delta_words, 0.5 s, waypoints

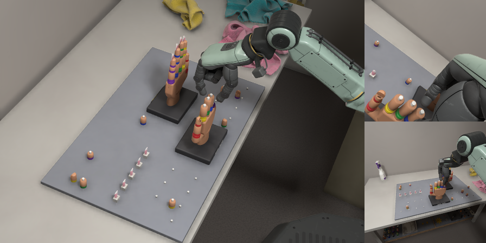R 176 975 1137, -2 100 1, -91 -3 40, 12, tips 19 34 149, 20 79 150, 8 52 85, -13 49 78. Base. Camera 1154, 7 69 72, 99 -10 0

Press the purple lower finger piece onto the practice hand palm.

R right 12 up 18 away 36 cw 2 tipright 1 open 1t500500500i500500500m500500504r500500501 B500500500
